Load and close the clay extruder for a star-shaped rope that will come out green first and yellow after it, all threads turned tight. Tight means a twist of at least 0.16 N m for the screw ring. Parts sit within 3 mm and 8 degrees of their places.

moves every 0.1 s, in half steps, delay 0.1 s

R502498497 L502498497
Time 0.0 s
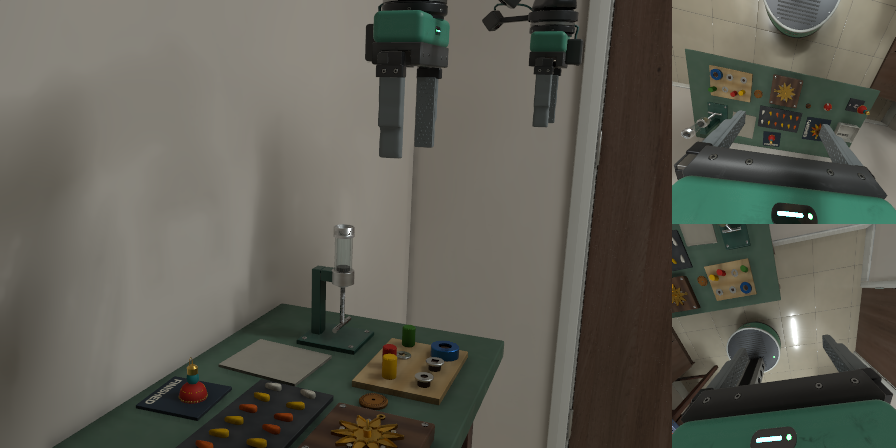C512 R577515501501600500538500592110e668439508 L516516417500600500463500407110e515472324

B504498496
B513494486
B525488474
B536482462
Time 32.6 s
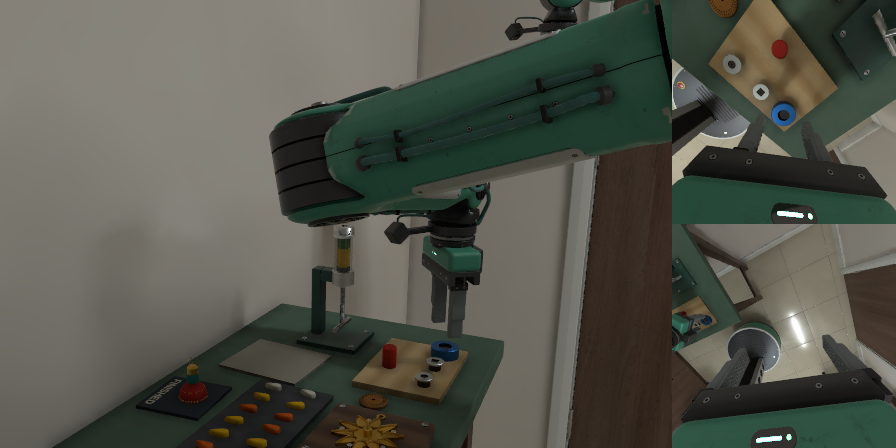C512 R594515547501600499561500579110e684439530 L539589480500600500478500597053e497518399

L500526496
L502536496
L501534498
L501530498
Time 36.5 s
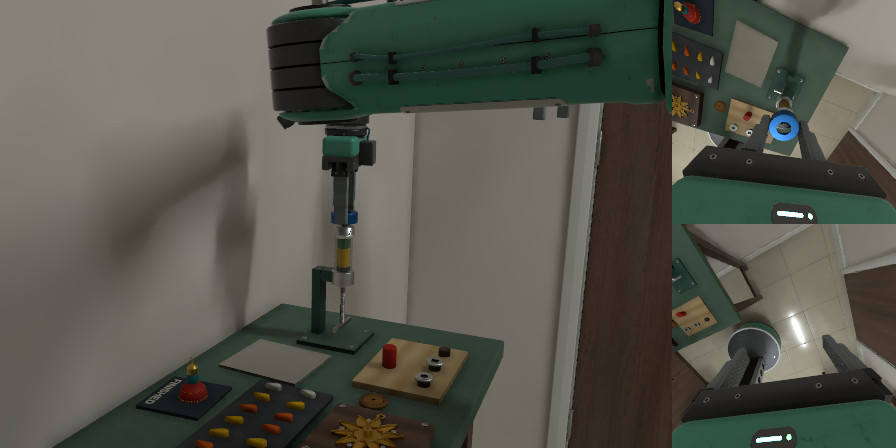C512 R594515547501600499561500579110e684440530 L501553498500600500521500598041e496496405

L502512496
L502510496
hold
L501500498499502502500
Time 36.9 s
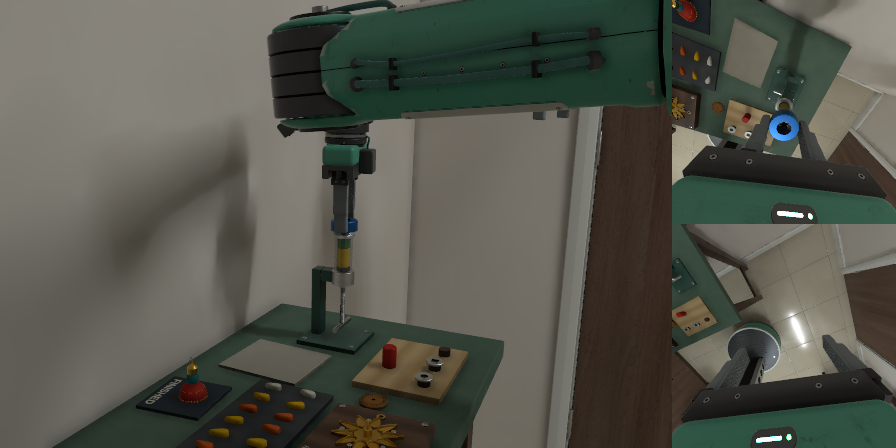C512 R594515547501600499561500579110e684440530 L501556498500600500521500598041e496497405

hold
L501498498500500500500
L501498498500506500500
L502500496500538500500
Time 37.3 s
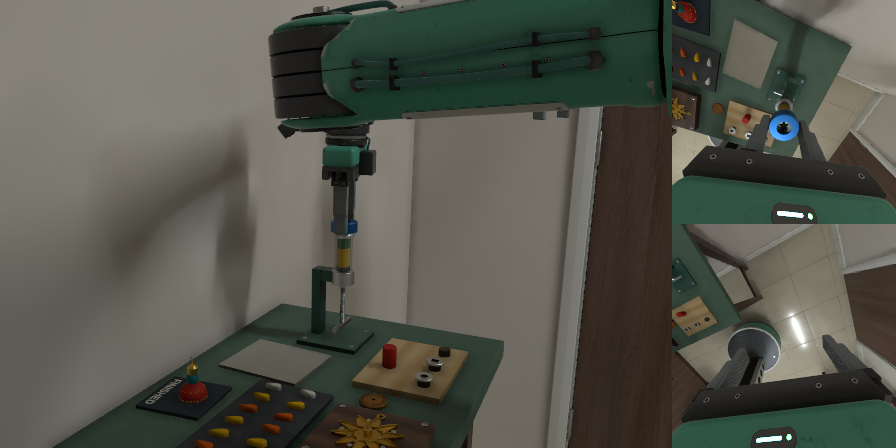C512 R594515547501600499561500579110e684440530 L501556498500600500521500598041e496497405

L502502496500574500500
L502502496500592500500
L501502498500594500500
L501502498500594500500
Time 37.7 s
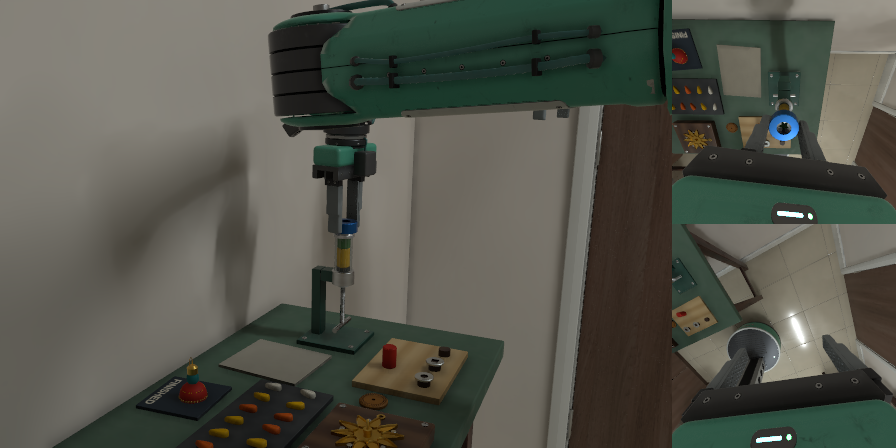C512 R594515547501600499561500579110e684440530 L501556498500600500561500579041e496497405

L501502498500596500500
L501502498500596500500
L501502498500594500500
L501502498500594500500
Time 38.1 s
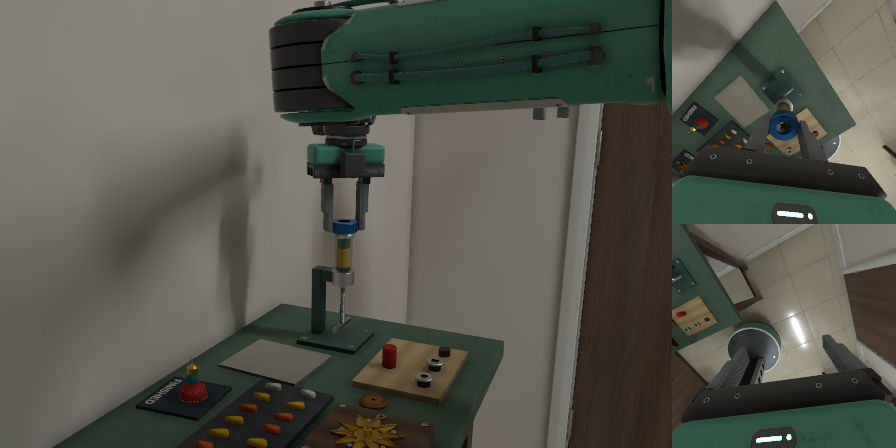C512 R594515547501600499561500579110e684440530 L501556498500600500598500521041e496496405

L501502498500596500500
L501502498500596500500
L501502498500594500500
L501502498500594500500
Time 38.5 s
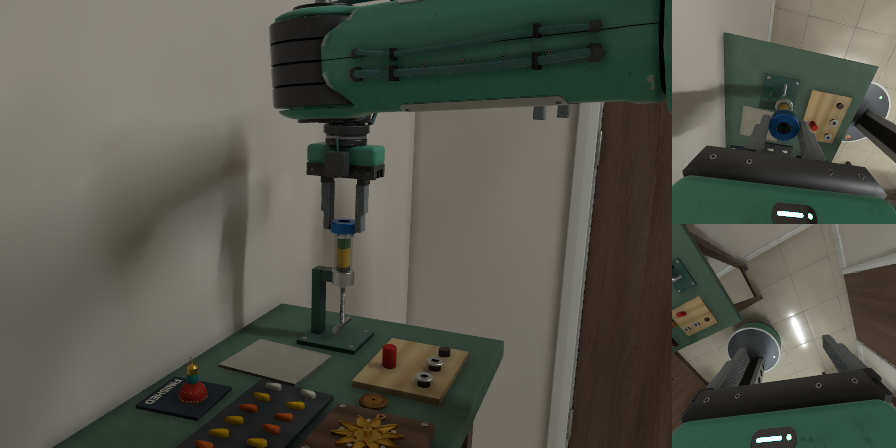C512 R594515547501600499561500579110e684440530 L501556498500600500589500454041e496495405

L501502498500596500500
L501500498500596500500
L501500498500594500500
L501502498500594500500
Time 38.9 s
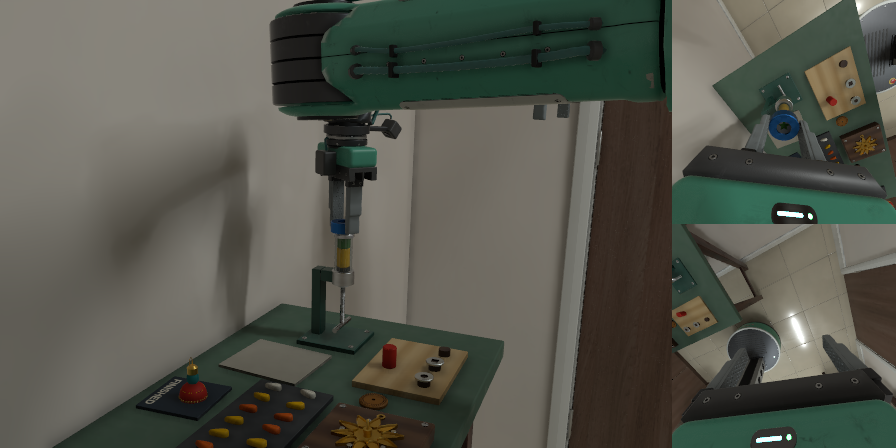C512 R594515547501600499561500579110e684440530 L501556498500600500539500408041e496495405

L501502498500594500500
L501500498498596499500
L501500498498594499500
L501500498500596500500
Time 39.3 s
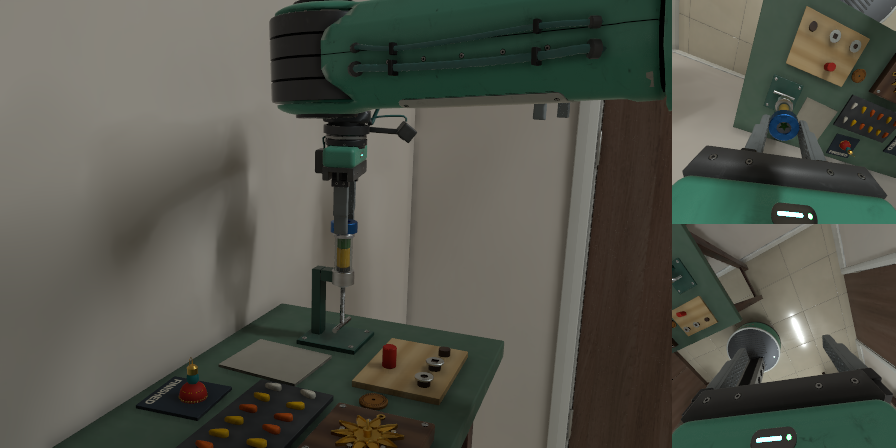C512 R594515547501600499561500579110e684440530 L501556498500600500471500404041e496494405

L501502498500596500500
L501502498500596500500
L501502498500596500500
L501500498500594500500
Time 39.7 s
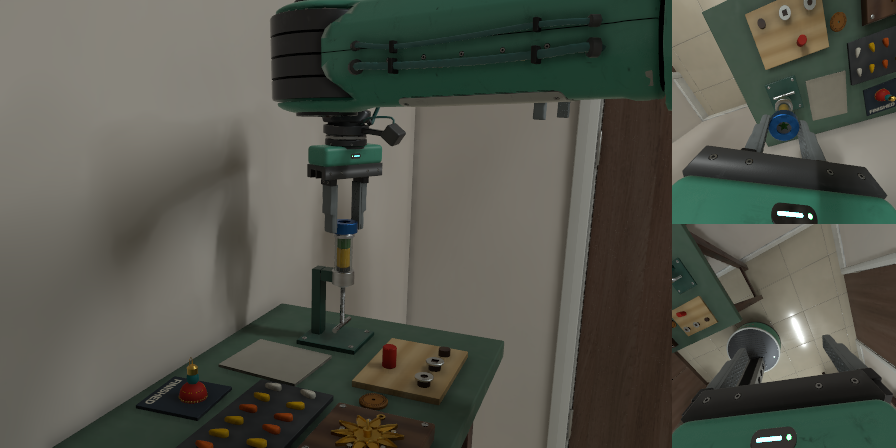C512 R594515547501600499561500579110e684440530 L501556498500600500416500446041e496494406

L501500498500566500500
L501500498500530500500
hold
hold
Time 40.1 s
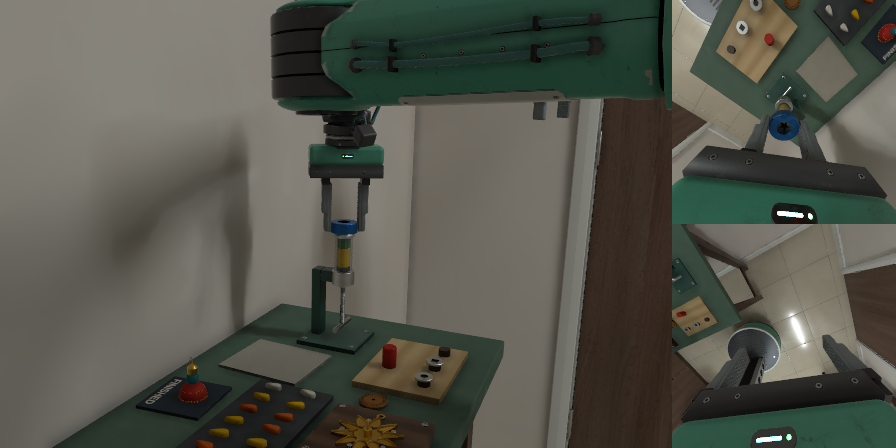C512 R594515547501600499561500579110e684440530 L501556498500600500401500490041e496494406

L501500498500500500512
hold
hold
hold
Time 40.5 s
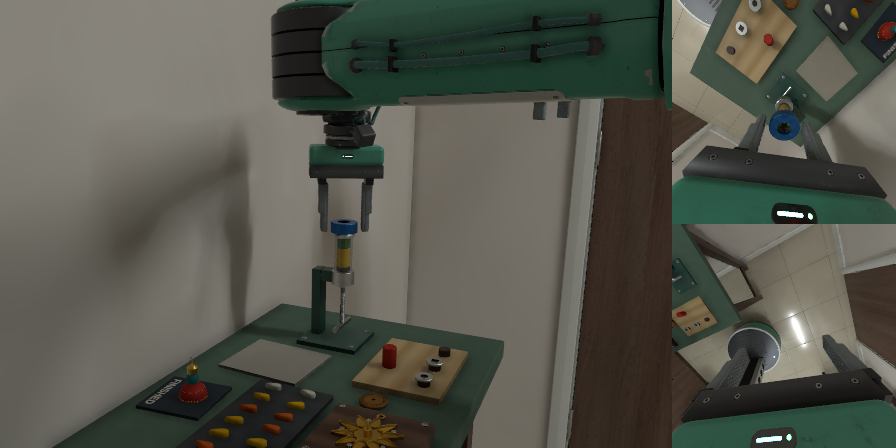C512 R594515547501600499561500579110e684440530 L501556499500600500400500491053e496494406

L500498496502486501500
L500498496502444501500
L500498496500406500500
L502498496500388500500
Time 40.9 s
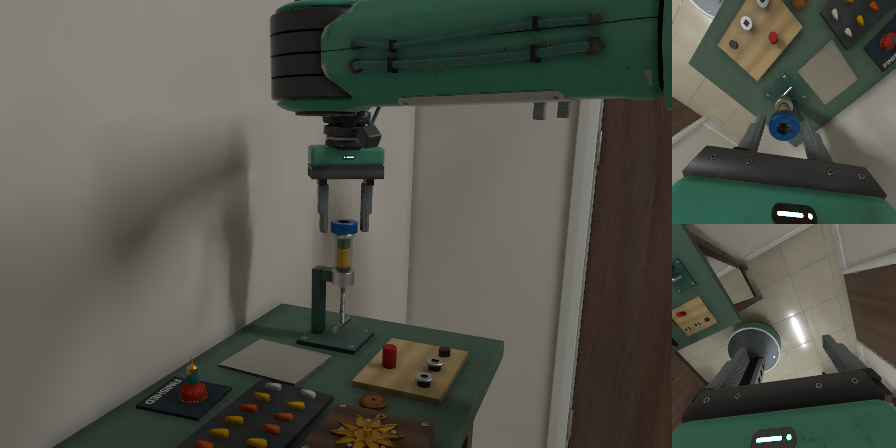C512 R594515547501600499561500579110e684440530 L501557499500600500404500474053e496494405

L501498498500388500500
L501498498500388500500
L502498496502386501500
L500498496502386501500
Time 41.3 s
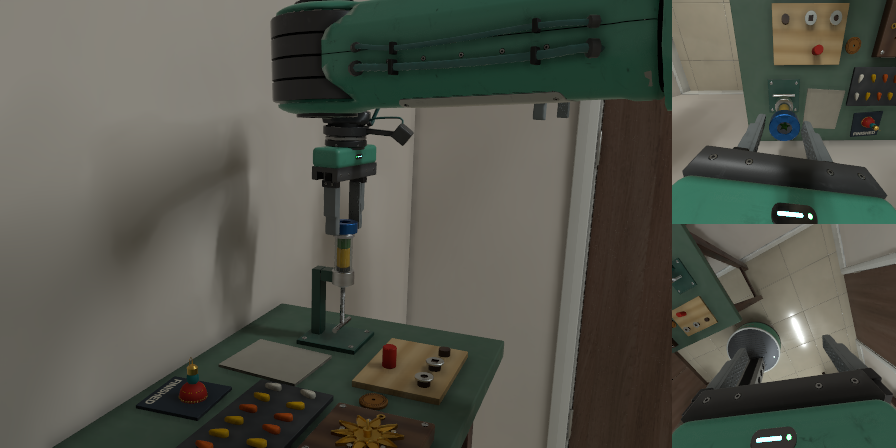C512 R594515547501600499561500579110e684440530 L501557499500600500453500412053e496494406

L500498496500386500500
L502498496500386500500
L502498496500386500500
L499498497500386500500
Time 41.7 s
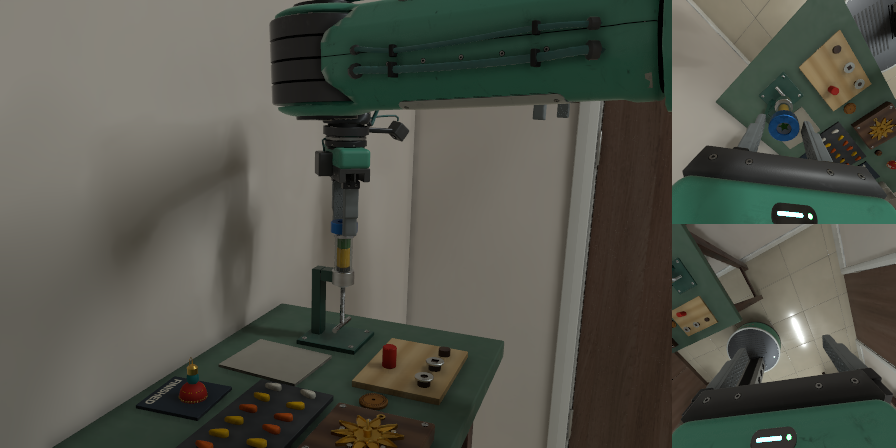C512 R594515547501600499561500579110e684440530 L501557498500600500535500406053e496495406

L499498497502386501500
L502498496502386501500
L502498496500388500500
L502498496500388500500
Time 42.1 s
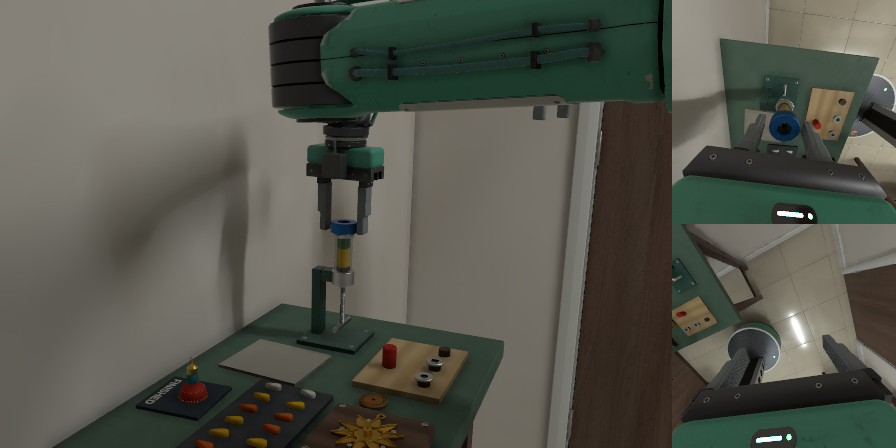C512 R594515547501600499561500579110e684440530 L501557498500600500593500464053e496495405

L501498498500386500500
L501498498500386500500
L502498496500388500500
L502498496499388502500
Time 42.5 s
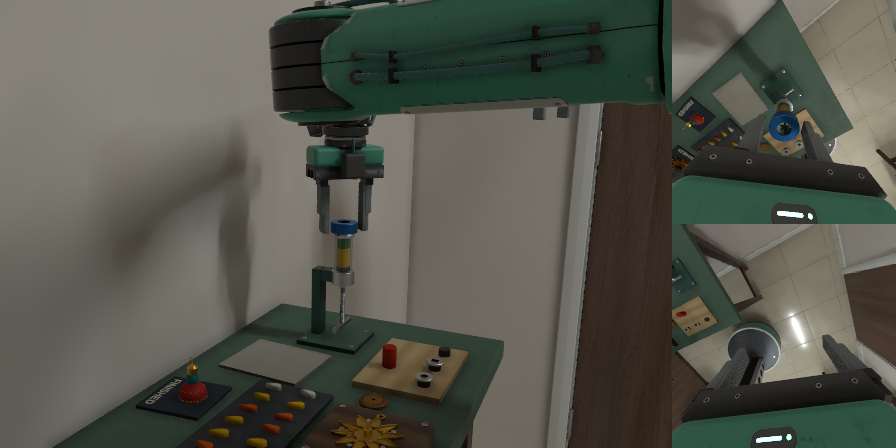C512 R594515547501600499561500579110e684440530 L501557499500600500590500544053e496496405

L500498496499386502500
L501498498502386501500
L501498498502388501500
L502498496500388500500
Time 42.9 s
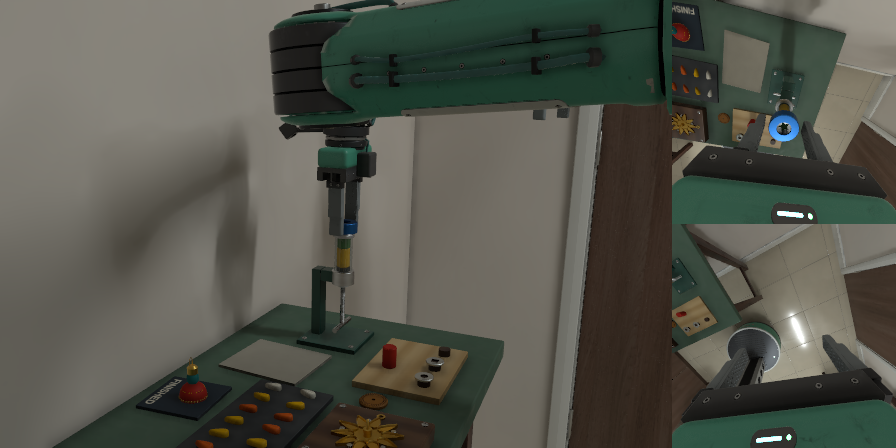C512 R594515547501600499561500579110e684440530 L501557499500600500527500596053e496497405

L502498496500388500500
L500498496500386500500
L500496496500386500500
L499498497500386500500
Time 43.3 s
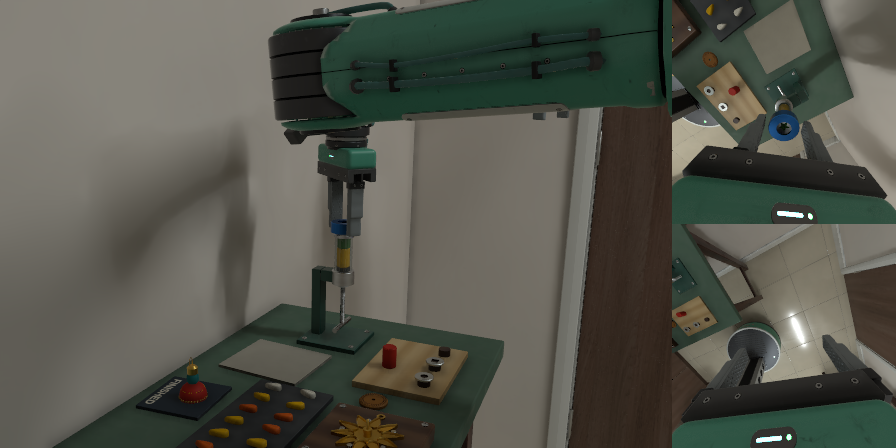C512 R594515547501600499561500579110e684440530 L501557499500600500447500585053e496498405

L501498498500400500500
L502498496500444500500
L502498496500480500500
hold
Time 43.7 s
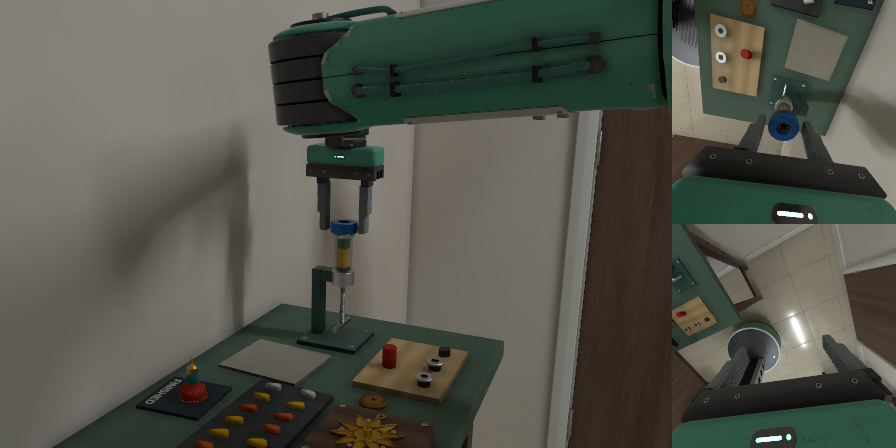C512 R594515547501600499561500579110e684440530 L501556498500600500406500534053e496499405

hold
L501498498500502500484
hold
hold
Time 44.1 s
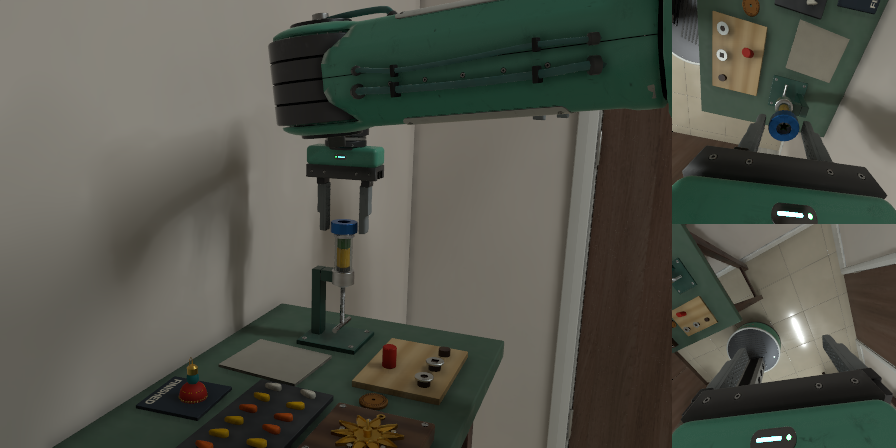C512 R594515547501600499561500579110e684440530 L501557499500600500406500533043e496499405

hold
L500498496502514501500
L502498496502554501495
L500498496500594500500
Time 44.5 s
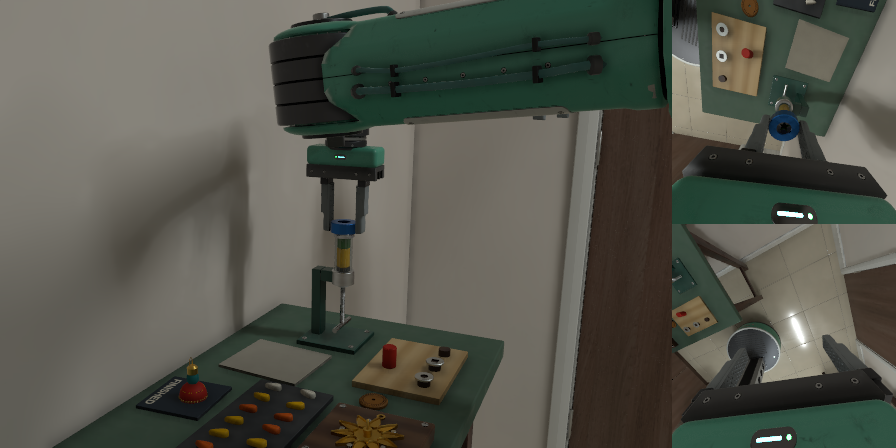C512 R594515547501600499561500579110e684440530 L501557499500600500407500537041e496499405

L502498496500610500500
L501498498500614500500
L499498497500614500500
L499498497500614500500
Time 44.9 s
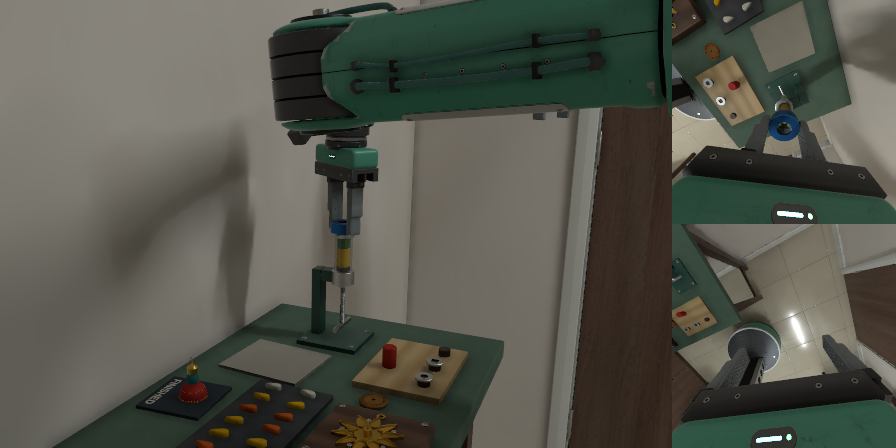C512 R594515547501600499561500579110e684440530 L501557499500600500457500590041e496498405

L499498497500614500500
L499498497500614500500
L499498497500614500500
L499498497500614500500
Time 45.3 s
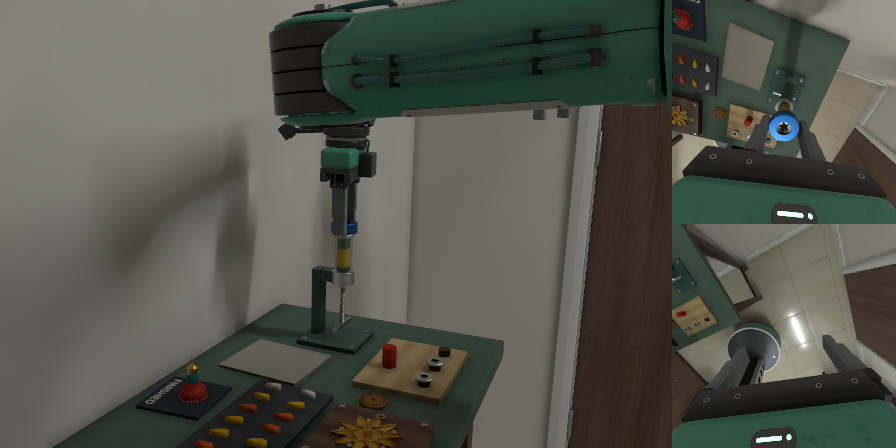C512 R594515547501600499561500579110e684440530 L501557498500600500538500592041e496497405

L501498498500612500500
L501498498500612500500
L501498498500614500500
L501498498500614500500
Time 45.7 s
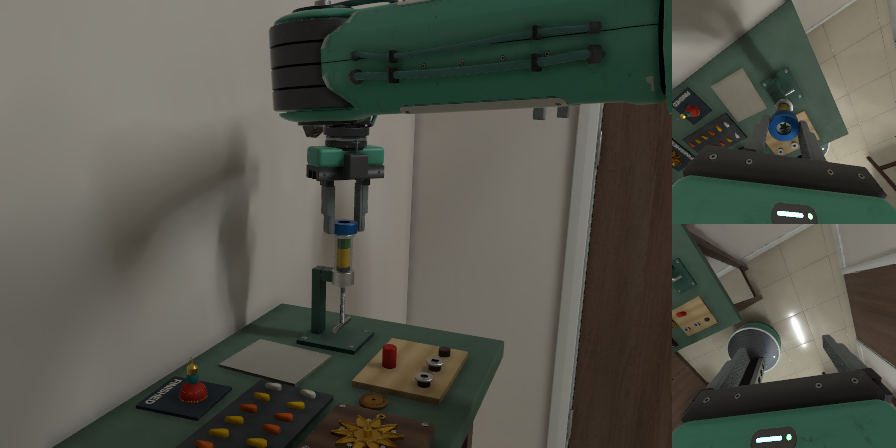C512 R594515547501600499561500579110e684440530 L501557498500600500594500534041e496496405

L501498498500612500500
L501498498500614500500
L501498498500614500500
L501498498500614500500
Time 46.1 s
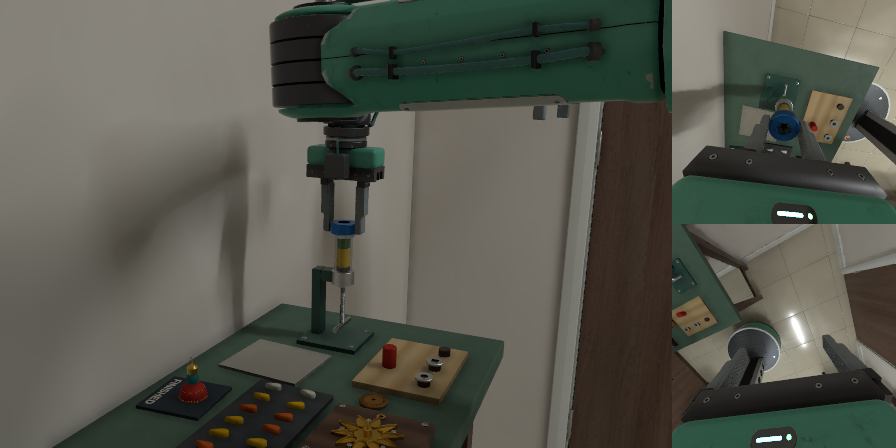C512 R594515547501600499561500579110e684440530 L501557498500600500588500453041e496495405

L501498498500614500500
L501498498500614500500
L501498498498614499500
L502498496498614499500
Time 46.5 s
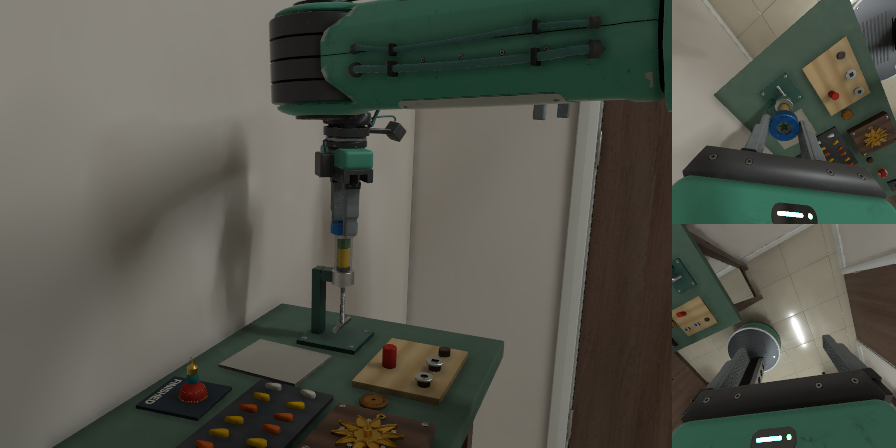C512 R594515547501600499561500579110e684440530 L501557498500600500525500403041e496495405

L502498496500614500500
L502498496500614500500
L502498496500612500500
L502498496500612500500
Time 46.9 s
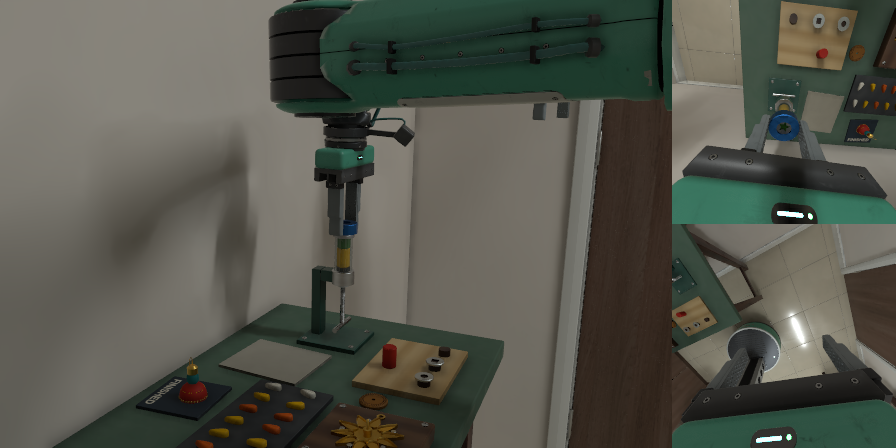C512 R594515548501600499561500579110e684440530 L501557499500600500444500417041e496494405

L502498496498614499500
L502498496498600499500
L502498496500560500500
hold
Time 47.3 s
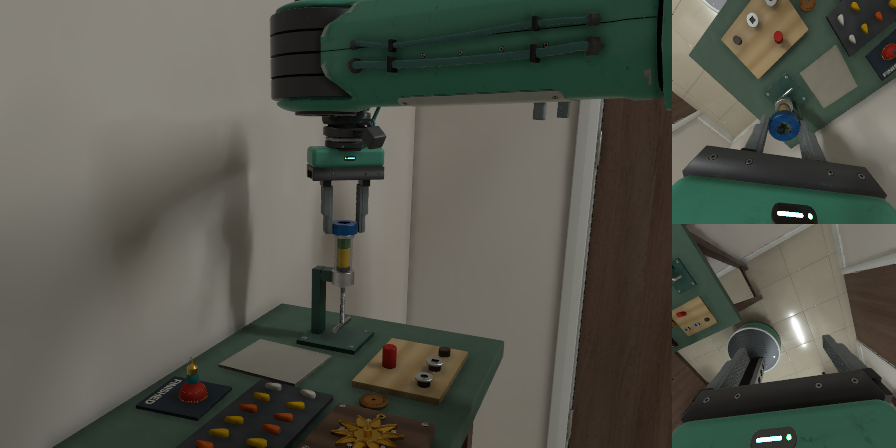C512 R594515547501600499561500579110e684440530 L501557499500600500402500481041e496494406

hold
L502498496500500500512
hold
hold
